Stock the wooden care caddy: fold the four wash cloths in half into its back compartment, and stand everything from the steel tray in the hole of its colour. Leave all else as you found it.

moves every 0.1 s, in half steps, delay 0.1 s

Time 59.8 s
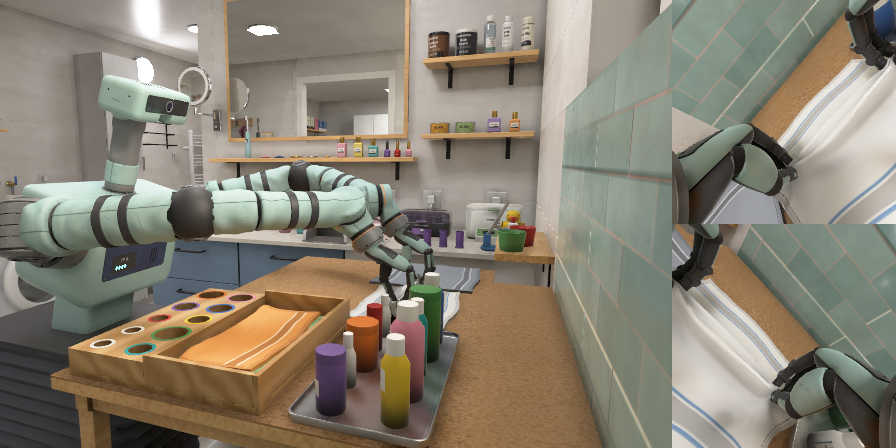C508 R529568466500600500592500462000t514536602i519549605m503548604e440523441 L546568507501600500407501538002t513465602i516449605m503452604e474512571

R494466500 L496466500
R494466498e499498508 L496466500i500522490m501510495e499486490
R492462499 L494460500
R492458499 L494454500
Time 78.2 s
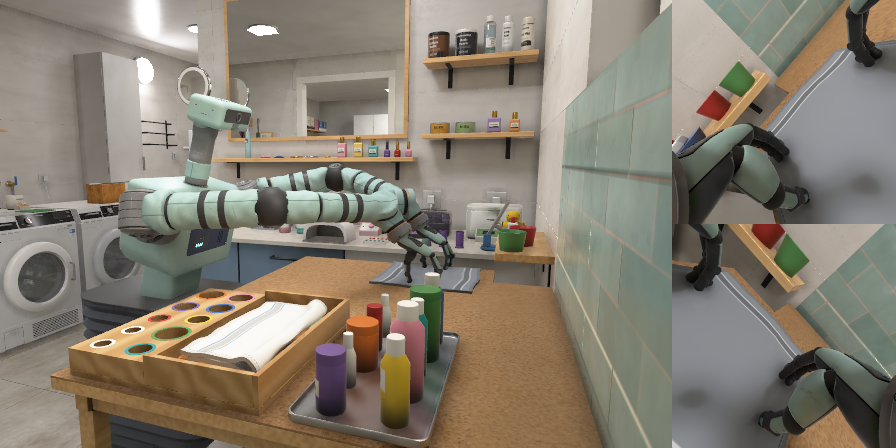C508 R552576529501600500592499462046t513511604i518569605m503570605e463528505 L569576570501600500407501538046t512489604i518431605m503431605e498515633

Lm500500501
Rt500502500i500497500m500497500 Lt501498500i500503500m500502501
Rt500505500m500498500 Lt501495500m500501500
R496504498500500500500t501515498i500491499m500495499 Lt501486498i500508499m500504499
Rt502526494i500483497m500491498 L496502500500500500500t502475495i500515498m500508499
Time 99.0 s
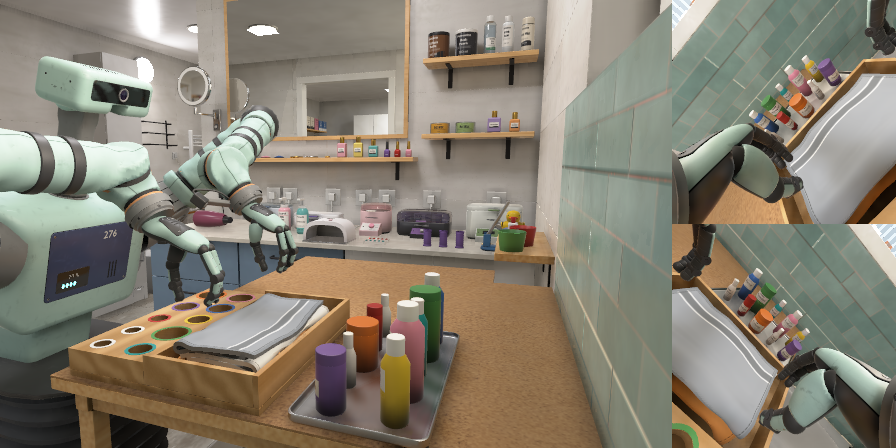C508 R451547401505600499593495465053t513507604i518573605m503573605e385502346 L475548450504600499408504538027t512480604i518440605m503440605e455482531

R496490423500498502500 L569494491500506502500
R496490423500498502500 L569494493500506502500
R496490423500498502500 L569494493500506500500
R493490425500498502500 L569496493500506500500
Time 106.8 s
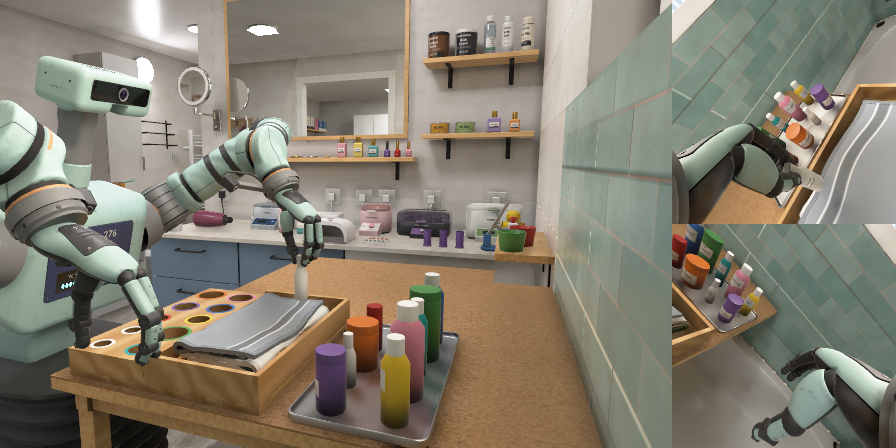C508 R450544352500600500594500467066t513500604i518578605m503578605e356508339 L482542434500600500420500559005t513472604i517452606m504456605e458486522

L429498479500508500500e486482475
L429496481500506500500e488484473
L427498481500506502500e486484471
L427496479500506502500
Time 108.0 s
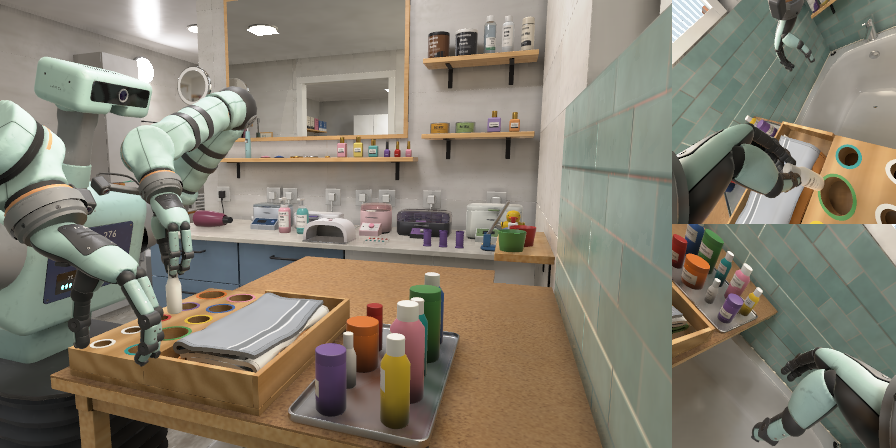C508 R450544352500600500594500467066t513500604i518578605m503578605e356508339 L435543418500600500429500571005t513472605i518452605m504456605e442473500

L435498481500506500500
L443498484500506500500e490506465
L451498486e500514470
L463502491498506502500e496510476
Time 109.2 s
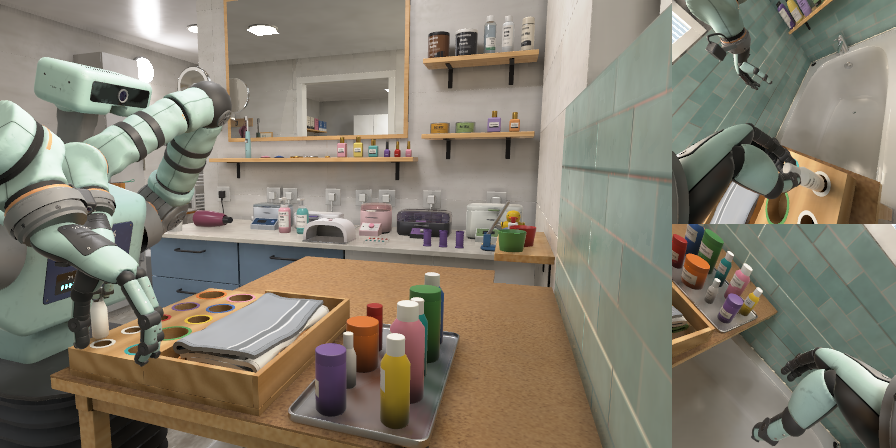C508 R450544352500600500594500467066t513500604i518578605m503578605e356508339 L414550411500600500434500575005t513472604i518452606m504456605e436474486

hold
hold
L500498504496500500500
L500500504494500498500
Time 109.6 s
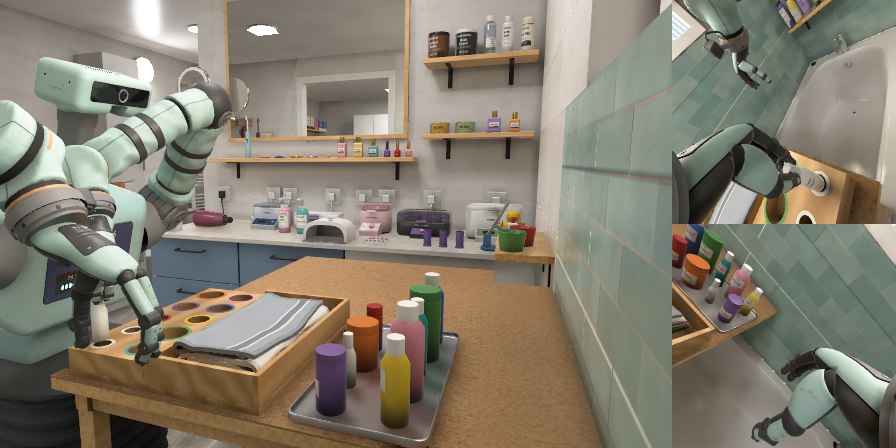C508 R450544352500600500594500467066t513500604i518578605m503578605e356508339 L414550411500600499434501575005t513472604i518452606m504456605e436474487

L500502504
L500502502
L498504502
L498506502t503487496i499512495m500501500
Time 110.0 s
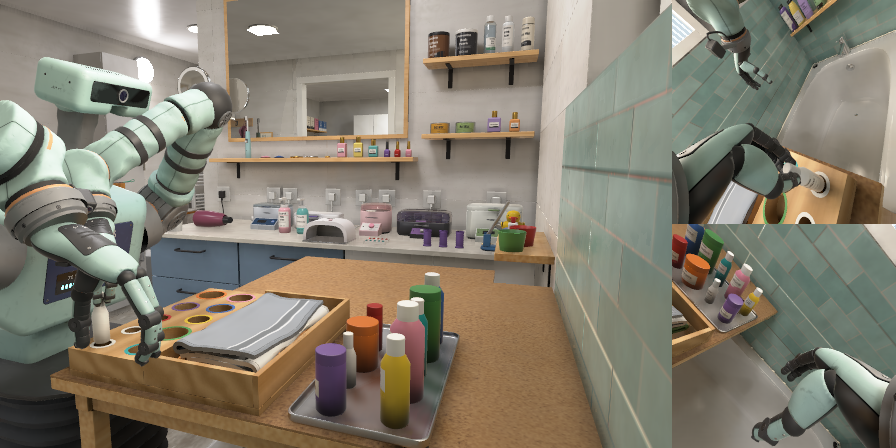C508 R450544352500600500594500467066t513500604i518578605m503578605e356508339 L415551411501600498434502575005t513472604i518452606m504456605e436474486

L500506504
L500508504
L498510502
L498512502
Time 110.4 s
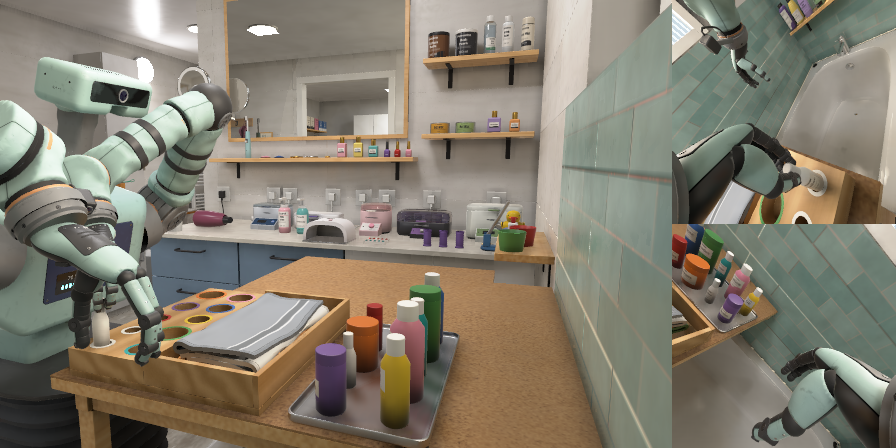C508 R450544352500600500594500467066t513500604i518578605m503578605e356508339 L415554411501600498434502575005t513472604i518452605m504456605e436475485

L498512502t503491498i499509497m499500500
L498512504
L500512504
L500510502m501500500
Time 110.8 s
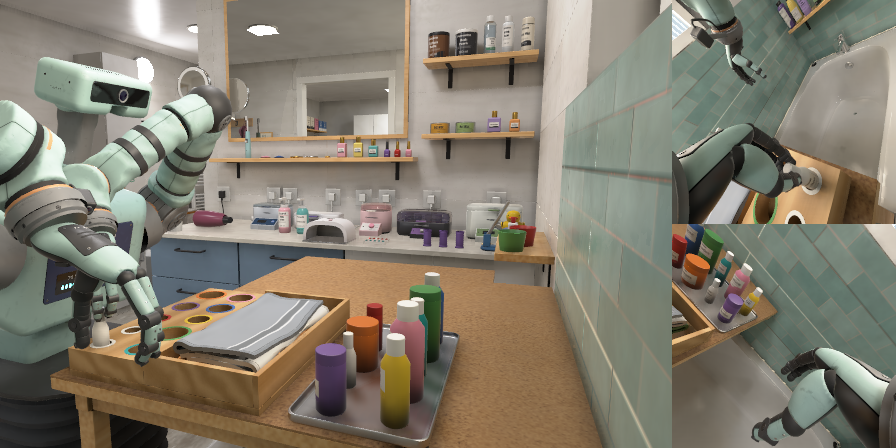C508 R450544352500600500594500467066t513500604i518578605m503578605e356508339 L415557412501600498434502575006t514472605i518452606m503456605e436477483

L498508502t501493498i499508497m501501499
L498506504t501494498i500507497m501500499
L500504504t501493498i500508497
Lt502491497i500509497m500501500
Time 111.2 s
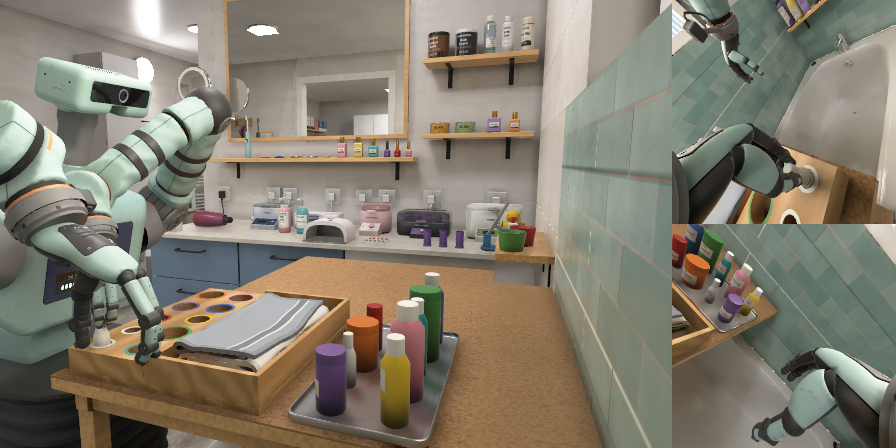C508 R450544352500600500594500467066t513500604i518578605m503578605e356508339 L415559412501600498434502575006t513473605i518452605m504455604e436478482

L498498502t502490497
hold
hold
hold
Lt501495499i499505499
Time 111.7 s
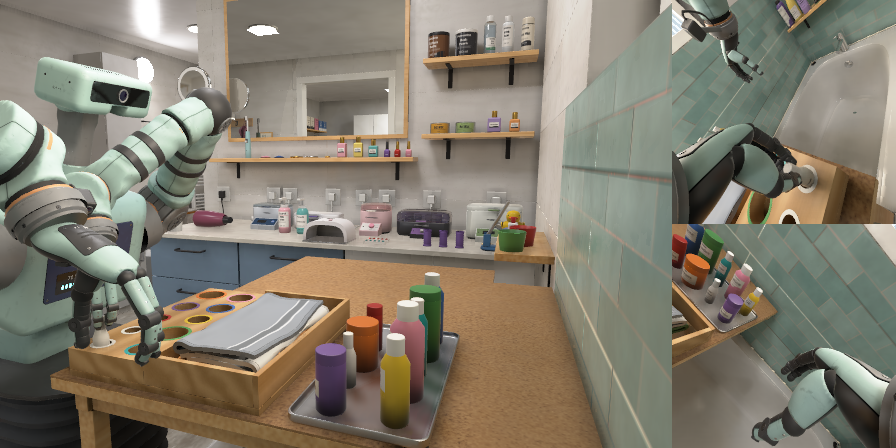C508 R450544352500600500594500467066t513500604i518578605m503578605e356508339 L414560411501600498434502575006t514472604i519452606m504456605e436478482

Lt500501500i499500500m500499500
Li500499500
Lt500501500i500498500m500498500
Lt500502500i501498500m500497500
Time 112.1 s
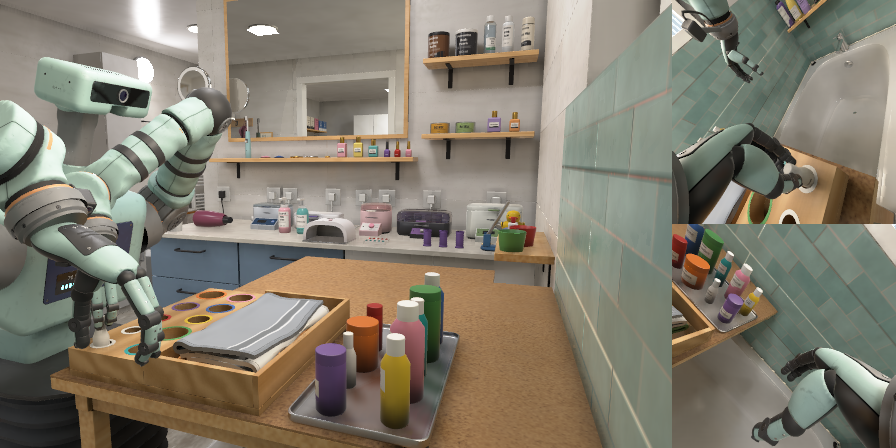C508 R450544352500600500594500467066t513500604i518578605m503578605e356508339 L414559411501600498434502575009t513474605i519450606m504455605e436478482

Lt500503500i500497500m500497500
Lt500508500i500491499m500488500
Lt500510500i499489499m500486500
Lt500506499
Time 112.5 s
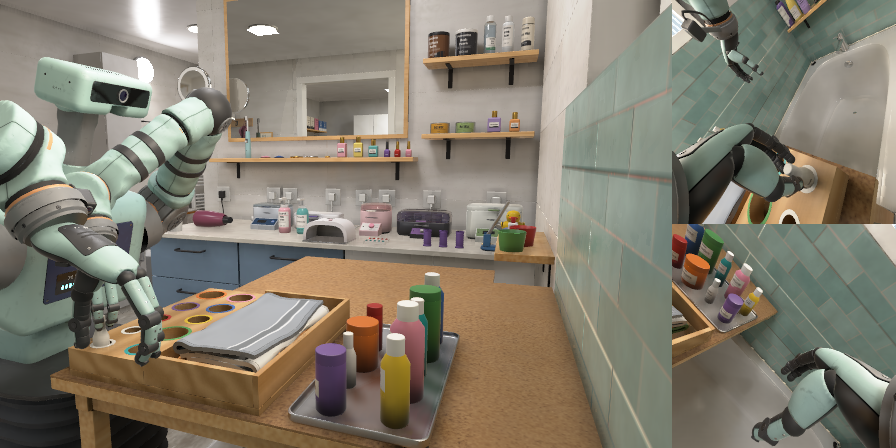C508 R450544352500600500594500467066t513500604i518578605m503578605e356508339 L415560411501600498434502575024t513480605i519443605m503445605e436478482

Lt500503500
hold
hold
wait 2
L500488502
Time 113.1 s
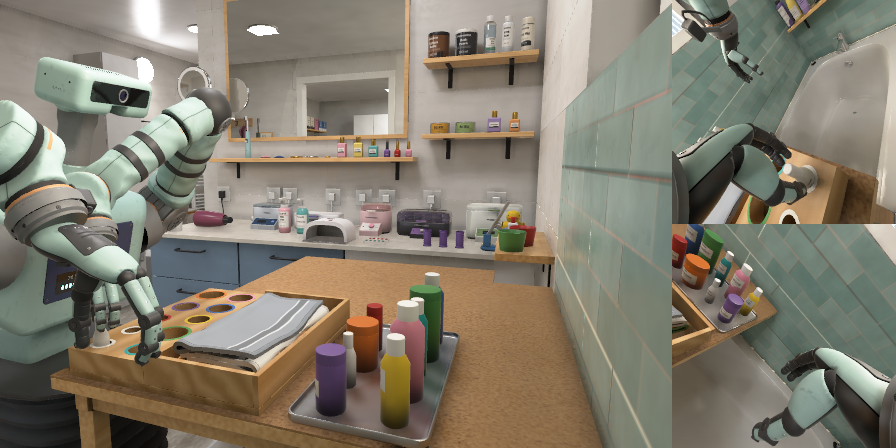C508 R450544352500600500594500467066t513500604i518578605m503578605e356508339 L415560411501600498434502575032t513484605i518438605m503439605e436478482

L500478502
L500466504
L502460504
L512462501
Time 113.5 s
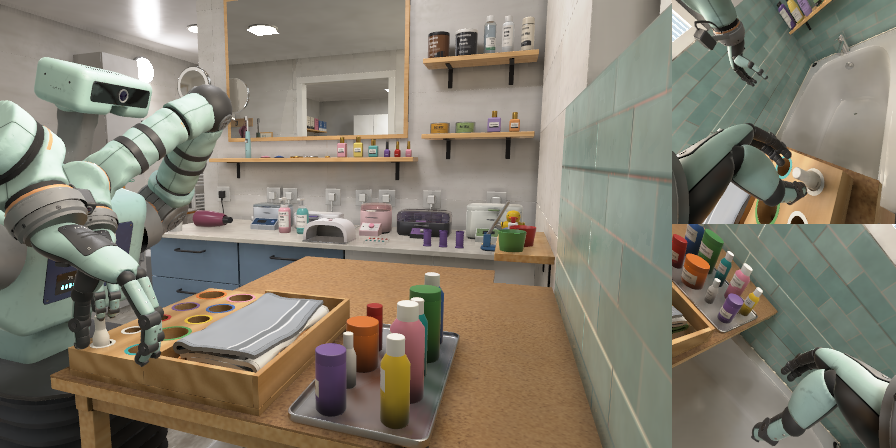C508 R450544352500600500594500467066t513500604i518578605m503578605e356508339 L415553412501600498434502575032t513483605i518438605m503439605e436475486

L524468498
L538480497500498500500
L552490498500496500500
L564496497500494500500
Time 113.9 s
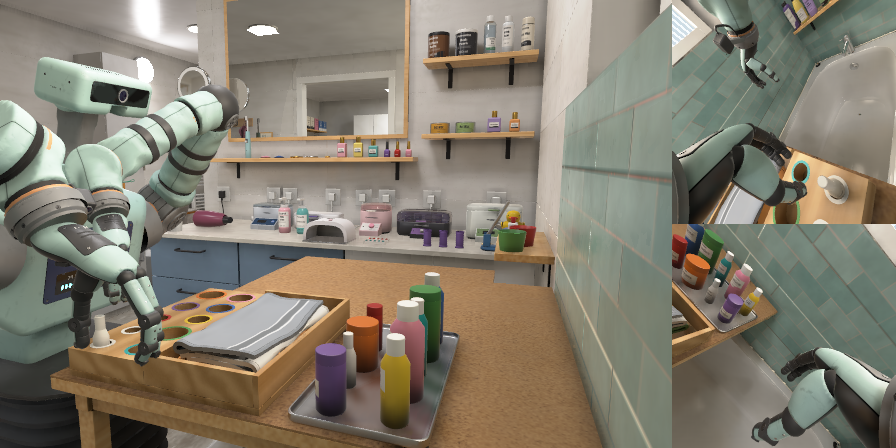C508 R450544352500600500594500467066t513500604i518578605m503578605e356508339 L423549410501600498433502574032t513483605i518438605m503439605e440476490

L575496495500494500500
L581496492500494500500
L585498492500494500500
L585498492500494500500
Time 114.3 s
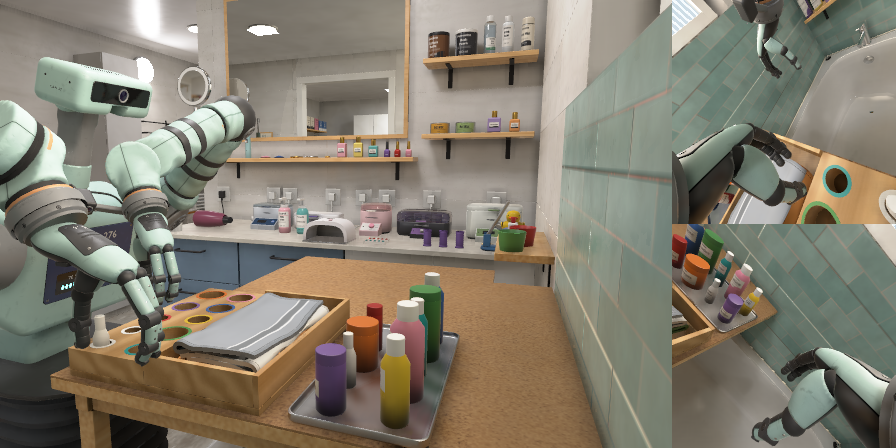C508 R450544352500600500594500467066t513500604i518578605m503578605e356508339 L441549408500600499430501571032t513483605i518438605m503439605e448482493

L585496492500494498500
L585496494500494498500
L585496494498494500500
L585496494498494500500
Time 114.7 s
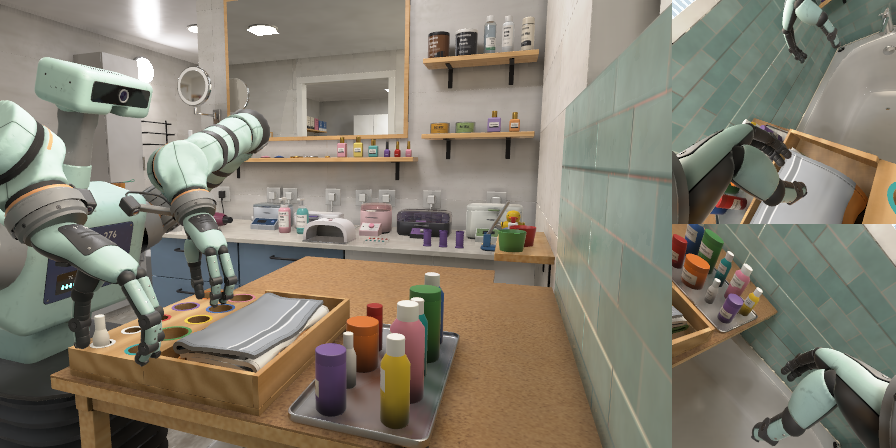C508 R450544352500600500594500467066t513500604i518578605m503578605e356508339 L461549406499600499427500568032t513483605i518438605m503439605e455488495

L587496492500494498500
L585498492500494498500
L581498494500494498500
L575498493500494498500
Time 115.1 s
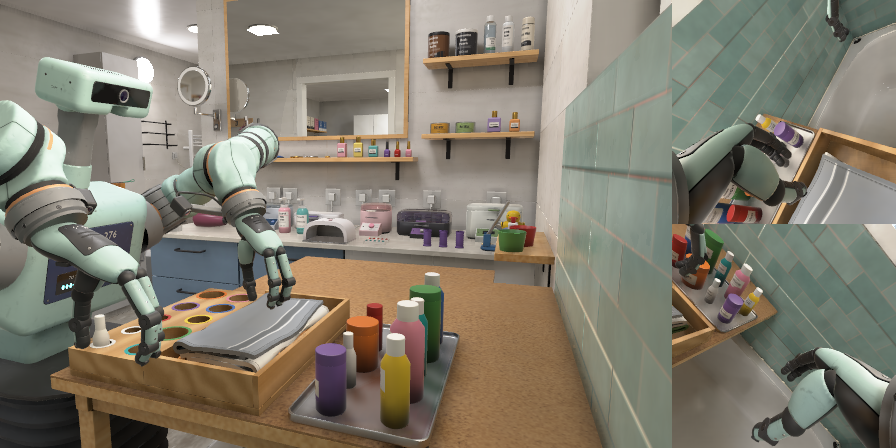C508 R450544352500600500594500467066t513500604i518578605m503578605e356508339 L480549404500600500424500565032t513483605i518438605m503439605e459496494

L569498493
L563500491498498500500
L557502488498498500500
L551504484
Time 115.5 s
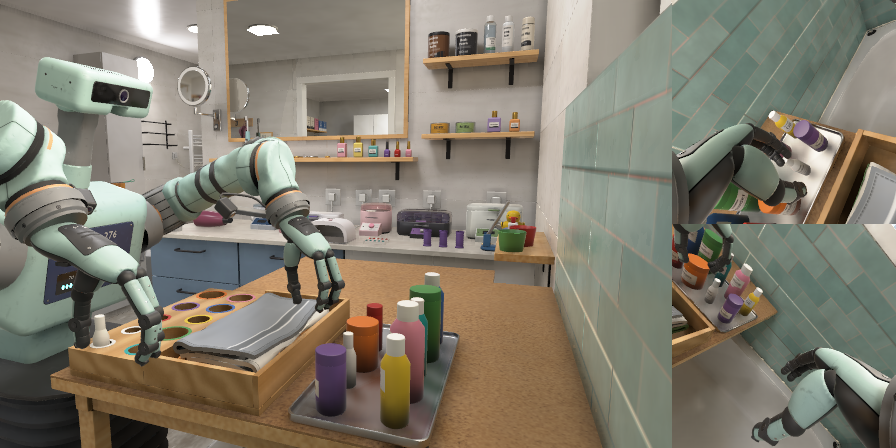C508 R450544352500600500594500467066t513500604i518578605m503578605e356508339 L495550402499600500422499563032t513483605i518438605m503439605e460503490

L547506483
L535512489
L525516492
L514520495
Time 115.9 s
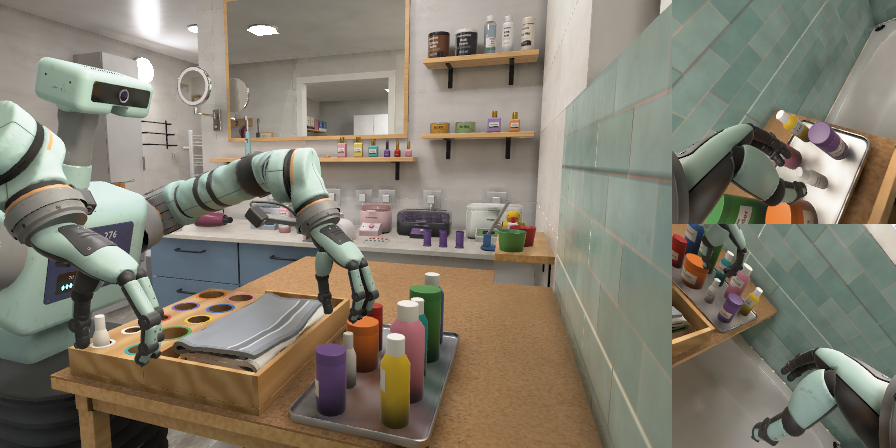C508 R450544352500600500594500467066t513500604i518578605m503578605e356508339 L504553398499600500422499563032t513483605i518438605m503439605e460510484

L506524498
L500526502e500514494
L498526504e500510496
L498518504
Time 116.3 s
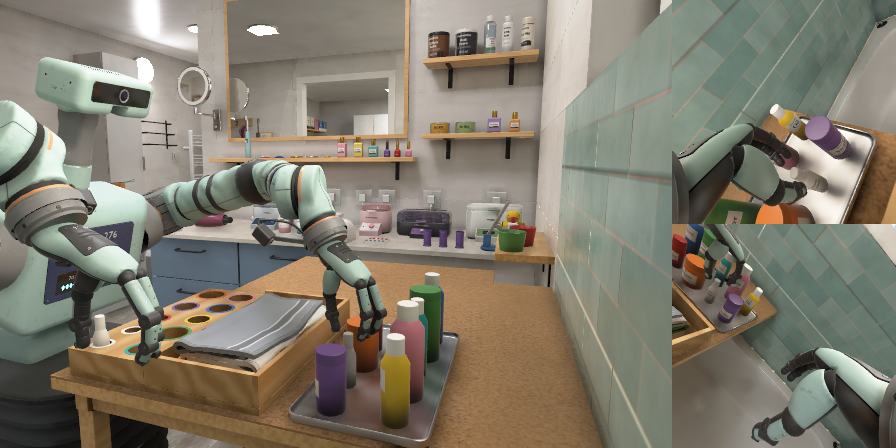C508 R450544352500600500594500467066t513500604i518578605m503578605e356508339 L505559398500600500422500563032t513483605i518438605m503439605e460512483

L496512502
L496506502
hold
hold
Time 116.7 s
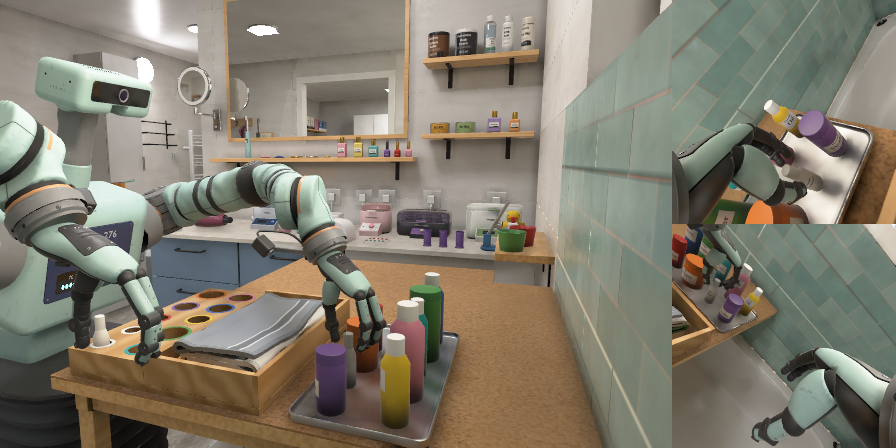C508 R450544352500600500594500467066t513500604i518578605m503578605e356508339 L505562398500600500422500563032t513483605i518438605m503439605e460513483

hold
hold
L498496506
hold
hold
L498496504
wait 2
Lt500494500i500505500m500504500
hold
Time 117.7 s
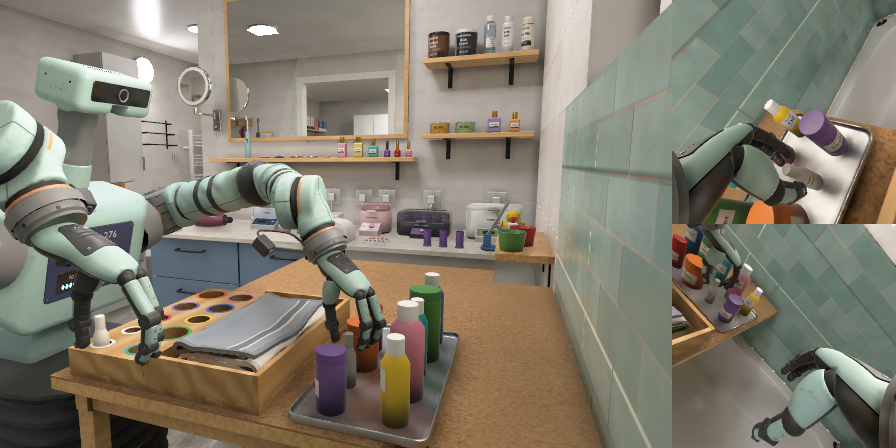C508 R450544352500600500594500467066t513500604i518578605m503578605e356508339 L505561398500600500422500563032t513483605i518438605m503439605e460513483

Lt500494500i500505500m500504501
Lt500495500i500505500m500504500
Lt500495500i500505500m500505500
Lt499496500i500505500m500505500
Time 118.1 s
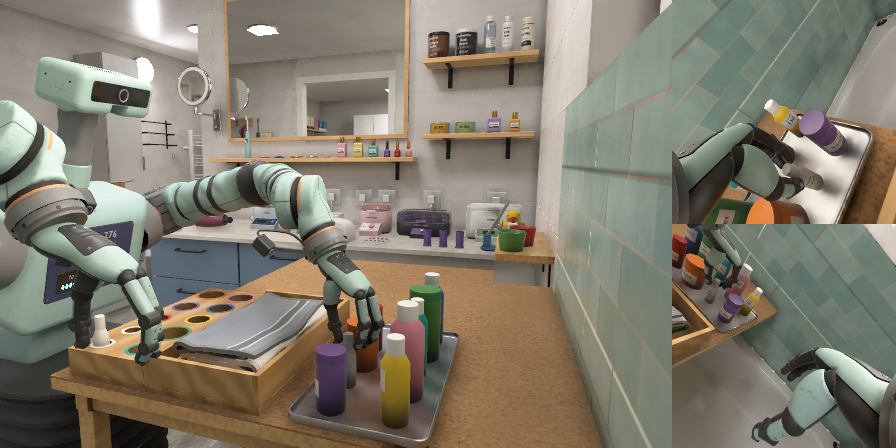C508 R450544352500600500594500467066t513500604i518578605m503578605e356508339 L505561398500600500422500563019t513476605i518445605m504444605e460513483

Lt499495500i500505500m500505500
Lt500495500i500505500m500505500
Lt500495500i500505500m500505500
Lt500499500i500501500m500505500
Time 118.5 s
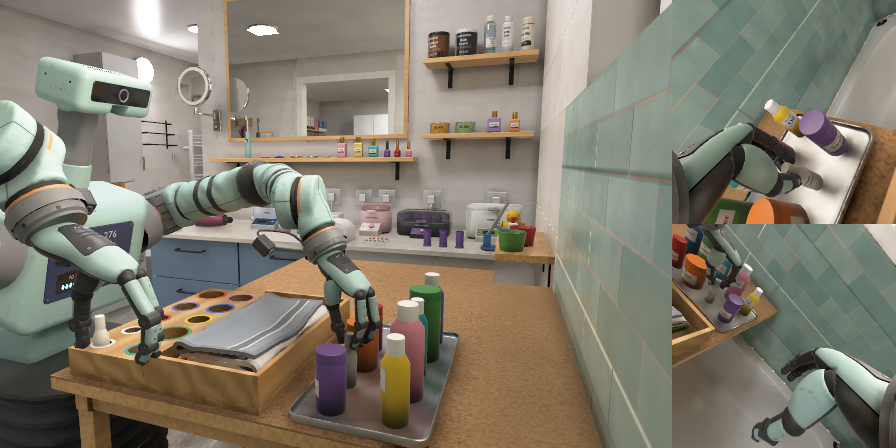C508 R450544352500600500594500467066t513500604i518578605m503578605e356508339 L505561398500600500422500563009t512472605i518450606m504450605e460513483

Lm500505500
Lt501494499i499504499m500501500
Lt501488497i499507498m500501499
Lt501486495i499509497m500501498
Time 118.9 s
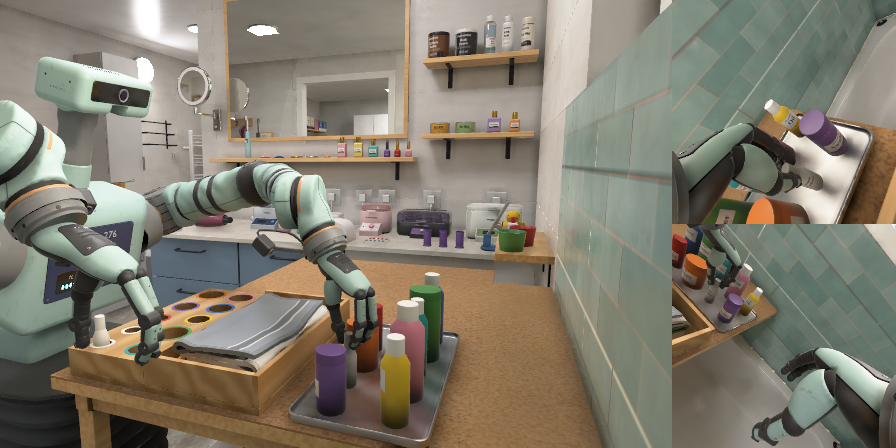C508 R450544352500600500594500467066t513500604i518578605m503578605e356508339 L505561398500600500422500563007t513472605i518451606m503453606e460513483

Lt501487496m500503498
hold
hold
L498488504
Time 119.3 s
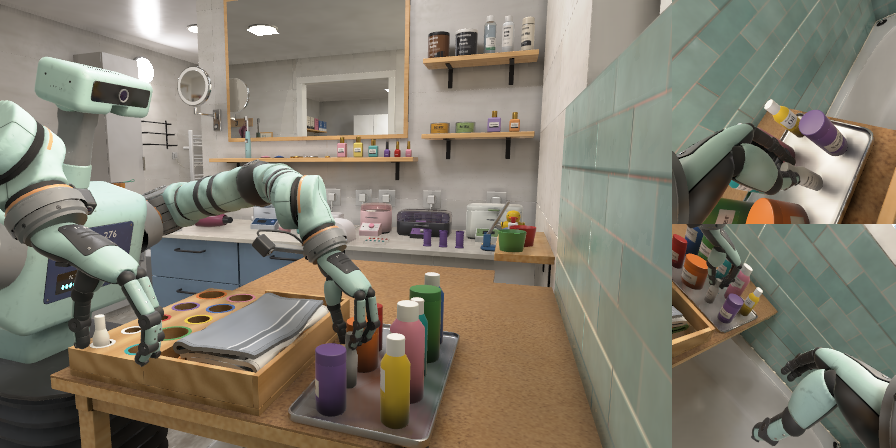C508 R450544352500600500594500467066t513500604i518578605m503578605e356508339 L505561398500600500422500563006t512470605i518451606m503452605e460513483

L496480506t502488496i499509497
L494470506m501504498
L490464505t502487496
L487462507
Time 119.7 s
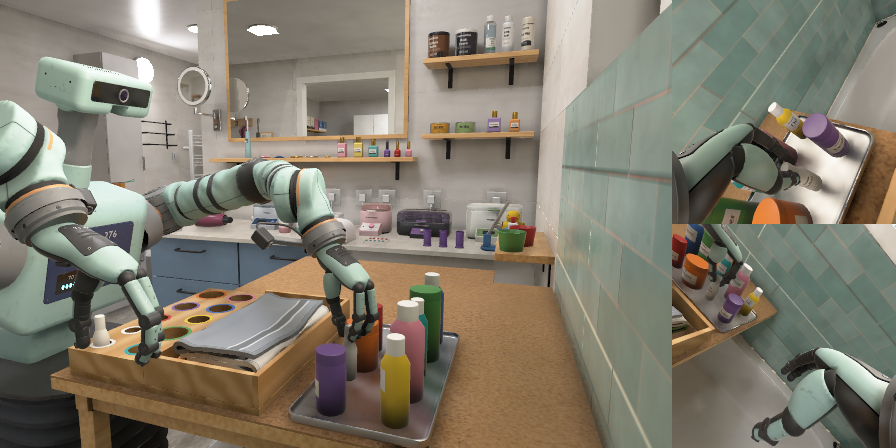C508 R450544352500600500594500467066t513500604i518578605m503578605e356508339 L504557398500600500422500563006t512470605i518451606m503452605e460510484

L485462509t501487495i500510496m500504498
L479458511
L473454512t501486495
L465456517
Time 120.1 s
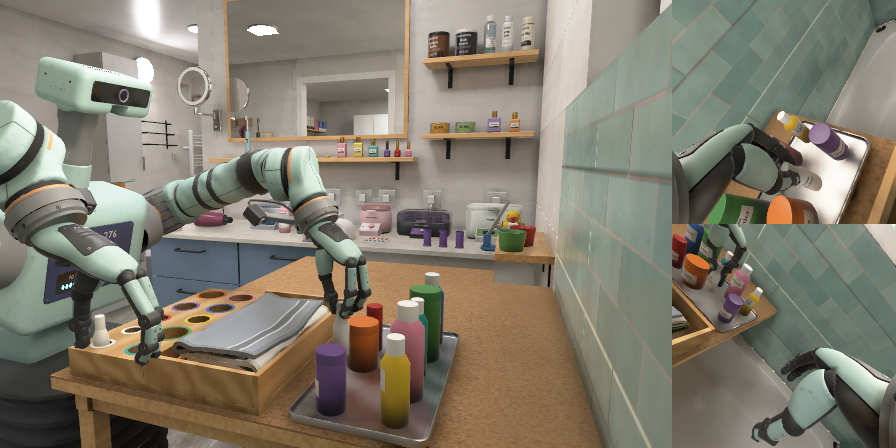C508 R450544352500600500594500467066t513500604i518578605m503578605e356508339 L501549400500600500422500563005t512470605i519452605m503452605e459504487

L457462519t502486495
L448474520500502500500t503485495i498510497m500505498
L440486522500504500500e496468526
L432494523502506500500
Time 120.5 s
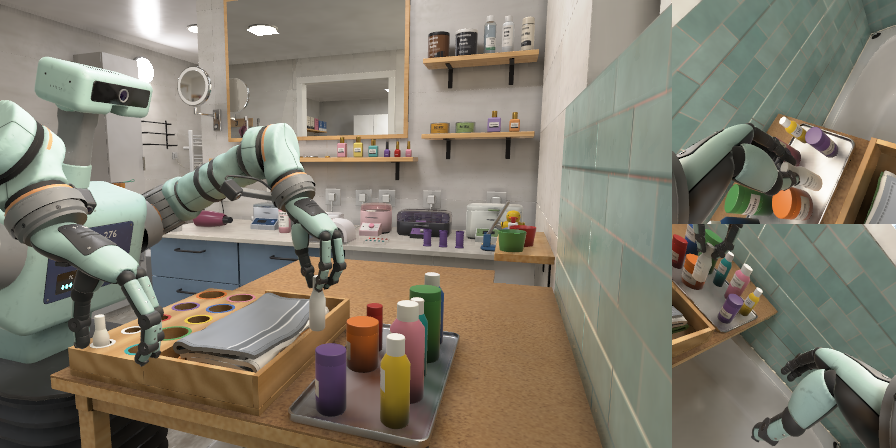C508 R450544352500600500594500467066t513500604i518578605m503578605e356508339 L491542403501600499423501564005t512470605i518451606m503452605e459496494

L428498525
L428498525500504502500
L428498525500506502500
L428498525
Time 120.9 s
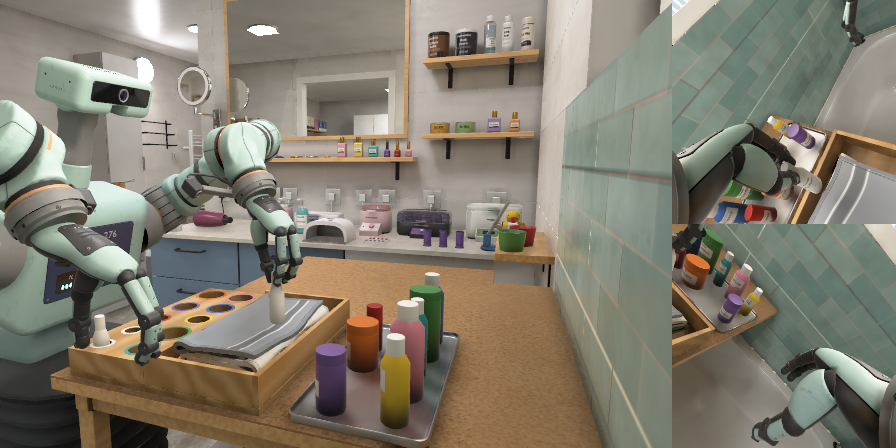C508 R450544352500600500594500467066t513500604i518578605m503578605e356508339 L475542408501600499425501567005t512470605i518451606m503453605e457490500

L426498525502504502500
L426498523502506502500
L426498523
L426498525500504502500
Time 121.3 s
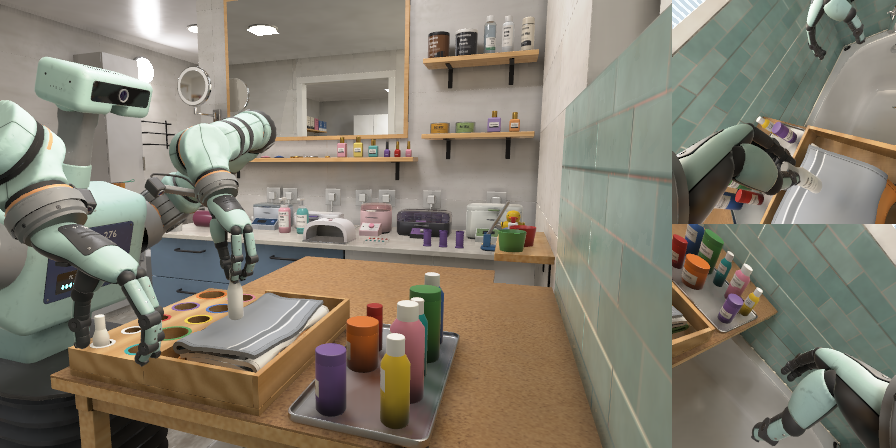C508 R450544352500600500594500467066t513500604i518578605m503578605e356508339 L460543413501600500428501569005t512470605i518451606m503453605e454484502

L426498525500506500500e479472507
L426498525500506500500
L426498525502504502500
L428498525502504502500
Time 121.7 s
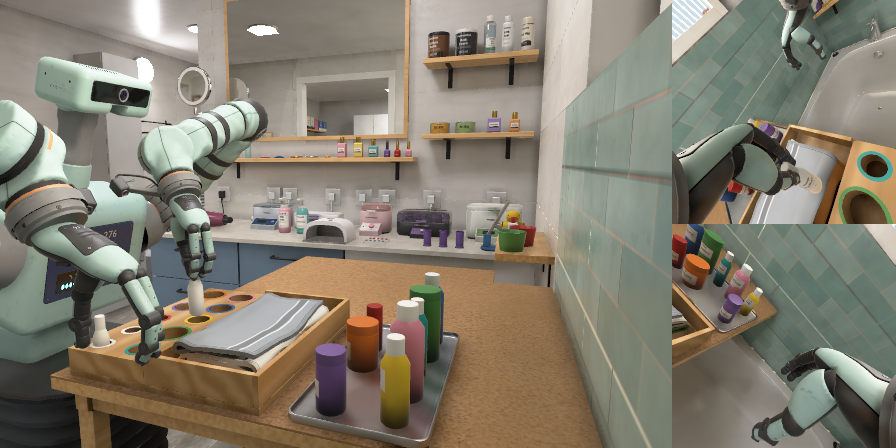C508 R450544352500600500594500467066t513500604i518578605m503578605e356508339 L443543418501600499430501572005t512470605i518451606m503453605e449477504

L432498523500504502500
L438498522500504500500
L444498520502504500500
L453500517502504502500
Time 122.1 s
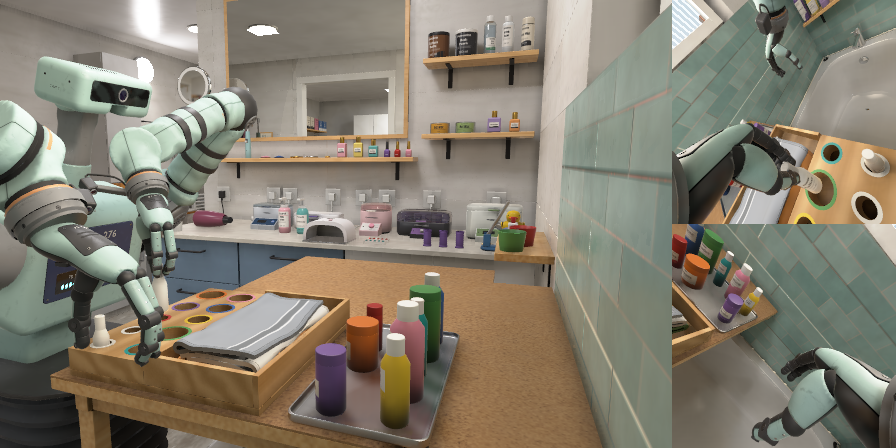C508 R450544352500600500594500467066t513500604i518578605m503578605e356508339 L429543422501600499432501574005t512470605i518451606m503453605e443472503

L461504513500504502500
L471508510
L477514508500502500500t501486495i499511495m501504498
L483520509
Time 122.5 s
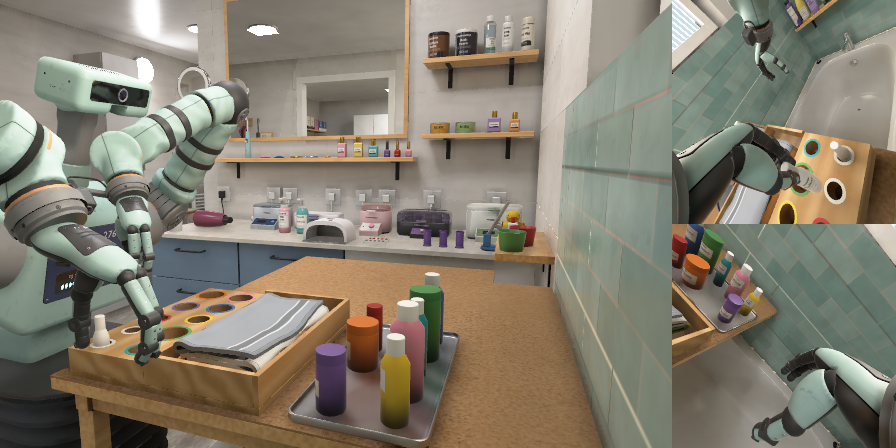C508 R450544352500600500594500467066t513500604i518578605m503578605e356508339 L422545424500600499434500575005t512470605i518451606m503453605e441471501

L490522505
L494518504
L498512504
L498506504
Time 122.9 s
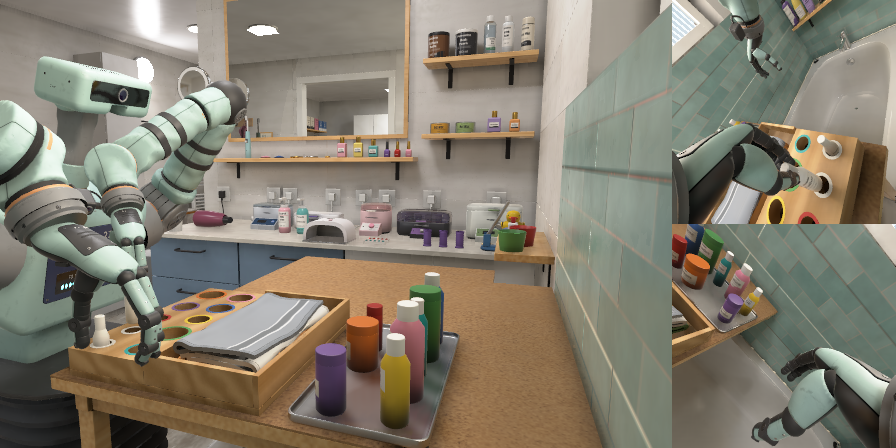C508 R450544352500600500594500467066t513500604i518578605m503578605e356508339 L420550425500600500434500575005t512470605i517451605m504452605e441472499

hold
hold
L500496502
hold
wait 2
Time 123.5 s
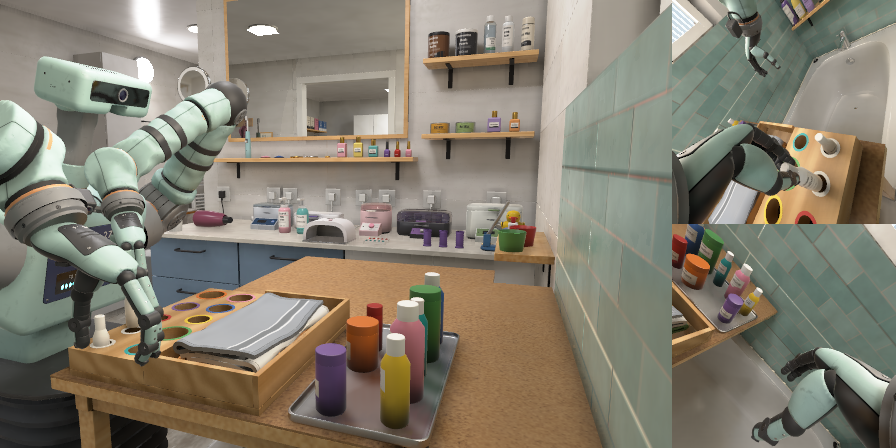C508 R450544352500600500594500467066t513500604i518578605m503578605e356508339 L420550425500600500434500575005t512470605i517451605m504452605e441472499

L500498500
hold
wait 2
L496498506498500498500
L494500506494500498500
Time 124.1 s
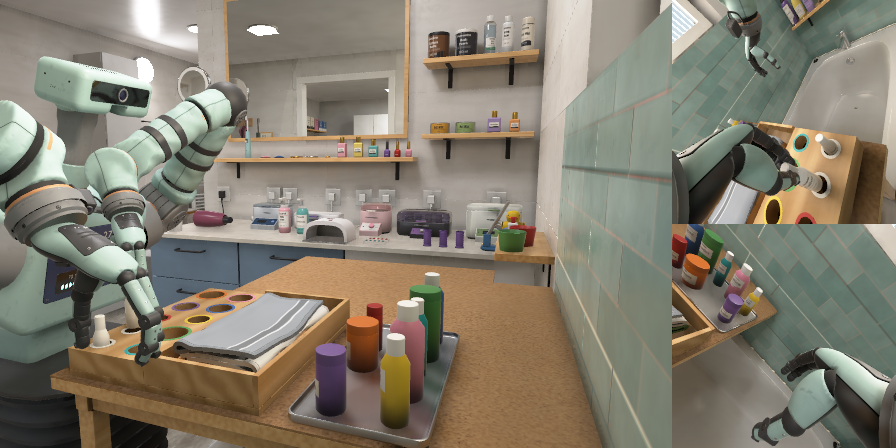C508 R450544352500600500594500467066t513500604i518578605m503578605e356508339 L420551425500600500434500575005t512470605i517451605m504452605e441472498

L494502504
L498502504
L500504504
L500506502
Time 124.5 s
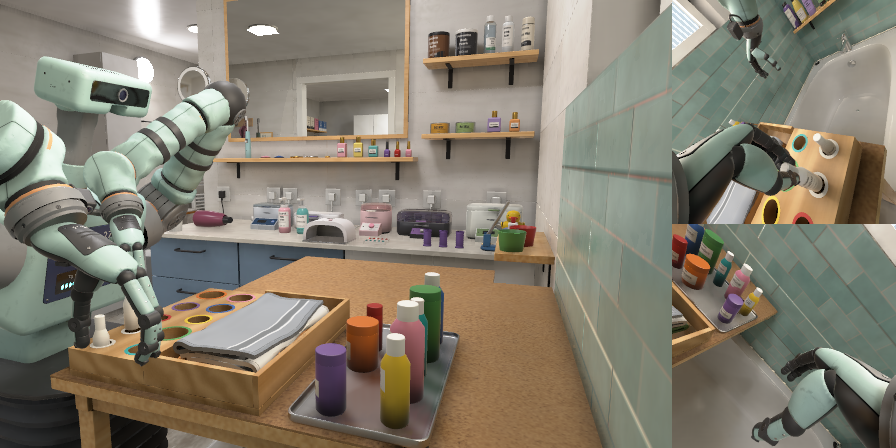C508 R450544352500600500594500467066t513500604i518578605m503578605e356508339 L419551425501600497434503575005t512470605i517451605m504452605e441472498

L498506502
L498508502
L498510504
L498512504
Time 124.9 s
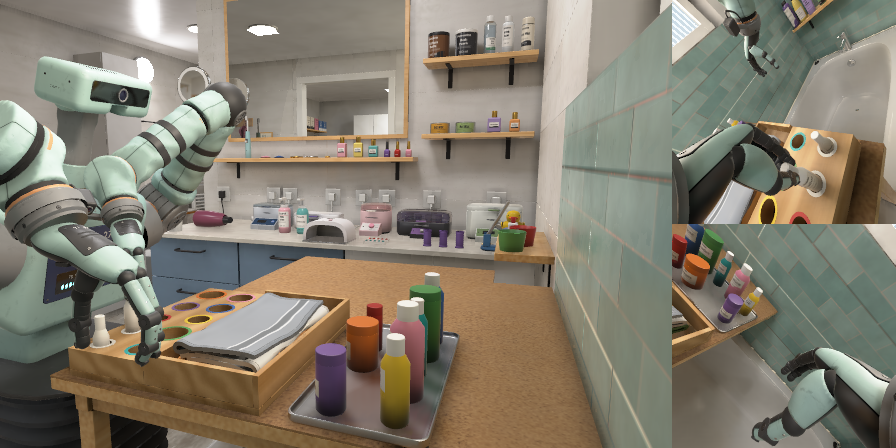C508 R450544352500600500594500467066t513500604i518578605m503578605e356508339 L419554425501600497434503575005t512470605i517451605m504452605e441473496

L500512502
L500512502
L498512502
L498512504
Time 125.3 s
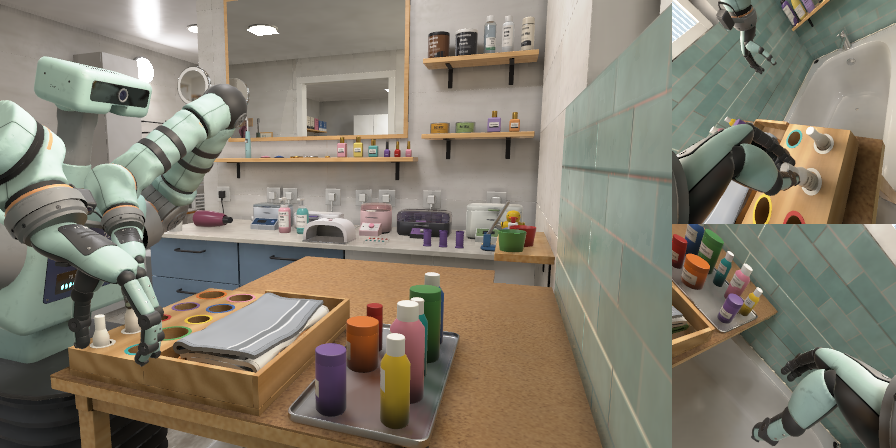C508 R450544352500600500594500467066t513500604i518578605m503578605e356508339 L419557425501600497434503575005t512470605i517451605m504452605e442474494

L498508504
L500504502
L500502502
hold
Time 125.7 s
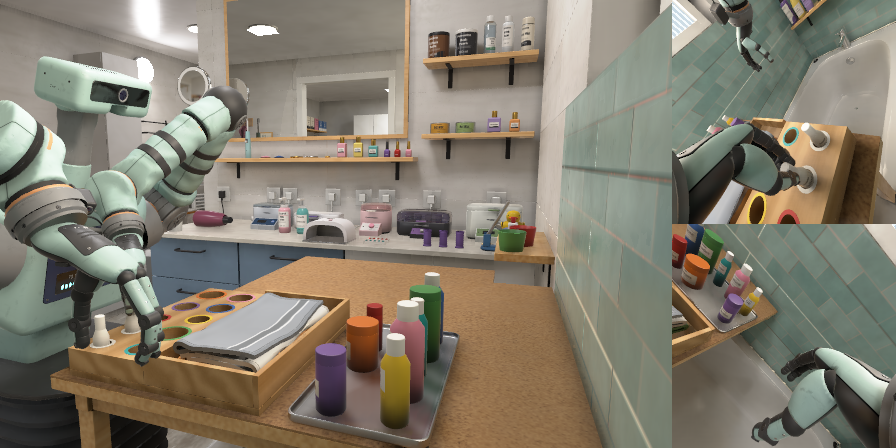C508 R450544352500600500594500467066t513500604i518578605m503578605e356508339 L419559425501600497434503575005t512470605i517451605m504452605e442475493

L498498504
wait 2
Lt502489496i500508497m500504498
Lt501496499i500503499m500501499
Lt500501500i500499500m500499500
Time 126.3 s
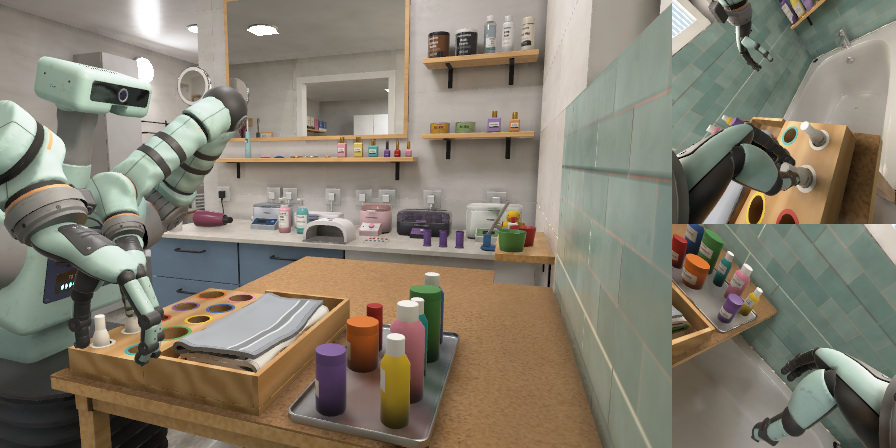C508 R450544352500600500594500467066t513500604i518578605m503578605e356508339 L419560425501600497434503575006t512470605i518451605m503453605e442475493

Lt500501500i499499500m500498500
Lt500502500i499498500m500498500
Lt500502500i500498500m500497500
Lt500505500i500494500m500494500
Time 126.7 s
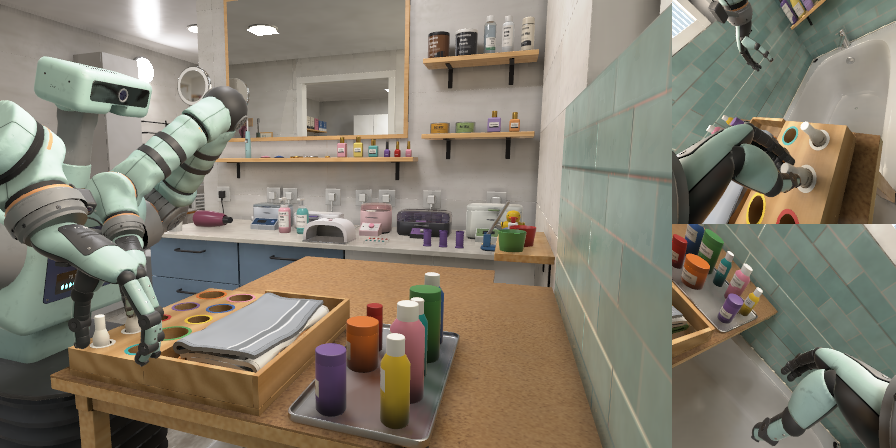C508 R450544352500600500594500467066t513500604i518578605m503578605e356508339 L419560425501600497434503575011t512473605i517449606m503450605e442475493

Lt501510499i500490499m500489500
Lm500490500
Li501494500
Lt500503500
